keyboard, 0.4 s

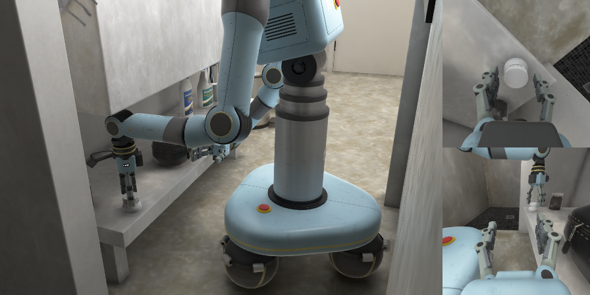R -71 600 1286, -40 -10 -91, -91 -6 40, 74. L -283 615 1056, 0 100 0, 27 0 -96, 67. Camera 657, -1 40 92, 100 3 0

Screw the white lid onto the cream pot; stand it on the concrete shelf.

L> d42 r27 i6 q1 j16 z13
